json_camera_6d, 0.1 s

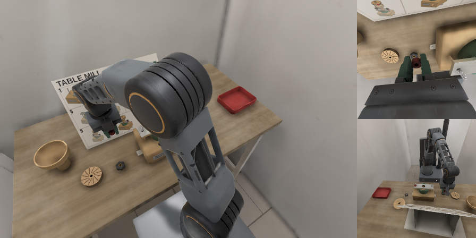R -246 43 637, 1 65 76, 86 -40 33, 21. Base. Camera 662, 0 -65 -76
{"arm": {"position": [-0.246, 0.043, 0.637], "rotation": [-0.513, -0.653, 0.557, 0.858, -0.396, 0.326], "gripper": 0.021}, "base": [0.000, 0.000, 0.000]}

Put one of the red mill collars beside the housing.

{"arm": {"position": [-0.254, 0.069, 0.667], "rotation": [-0.513, -0.656, 0.553, 0.858, -0.393, 0.330], "gripper": 0.000}, "base": [0.000, 0.000, 0.000]}
